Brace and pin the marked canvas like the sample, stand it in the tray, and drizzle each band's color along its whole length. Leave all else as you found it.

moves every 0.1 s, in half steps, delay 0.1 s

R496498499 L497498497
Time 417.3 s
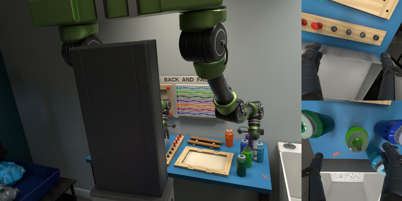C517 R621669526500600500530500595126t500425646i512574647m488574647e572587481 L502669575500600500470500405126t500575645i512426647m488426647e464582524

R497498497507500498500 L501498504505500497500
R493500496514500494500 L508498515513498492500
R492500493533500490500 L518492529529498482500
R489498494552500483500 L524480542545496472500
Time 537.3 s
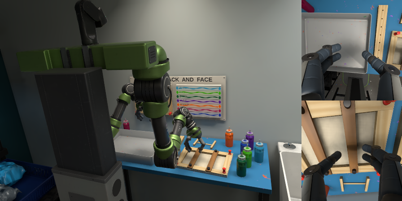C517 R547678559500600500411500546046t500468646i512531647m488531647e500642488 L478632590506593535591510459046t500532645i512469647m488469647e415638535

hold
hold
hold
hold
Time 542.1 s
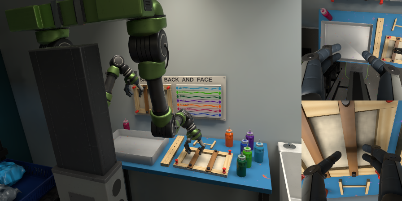C517 R547681559500600500411500546046t500468646i512531647m488531647e501603489 L465593597506594534591509459046t500532645i512469647m488469647e409601536

R499506497
R499516497
R499532496
R501540498
R501540496
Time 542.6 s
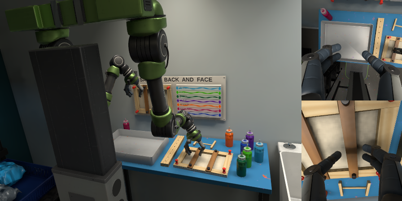C517 R547684559500600500411500546046t500468646i512531647m488531647e501602490 L465593597506594534591509459046t500532645i512469647m488469647e409601536

R501530498t500505500i500495500m500496500
R499518497m500495500
Rt500506500i500494500m500495500
Rt500506500i500494500m500495500
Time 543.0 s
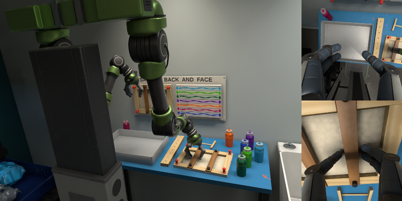C517 R547690559500600500411500547039t500472646i512527647m488528647e502602492 L465593597506594534591509459046t500532645i512469647m488469647e409601536

Rt500506500i500494500m500495500
Rt500506500i500494500m500495500
Rt500506500i500494500m500495500
Rt500500499i500499500m500495500
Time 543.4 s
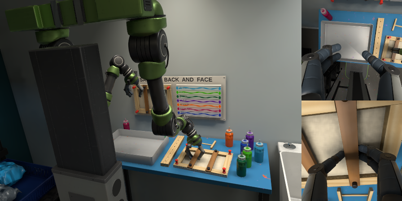C517 R547690559500600500411500546027t500478646i512522647m488522647e502602492 L465593597506594534591509459046t500532645i512469647m488469647e409601536

Rt500508497i500493498m500494498
Rt500524489i500481492m500483493
Rt500537480i500471487m500473488
Rt500540476i500468485m500470486
R500494500t500538477m500470486
R500480500503500503500i500468485
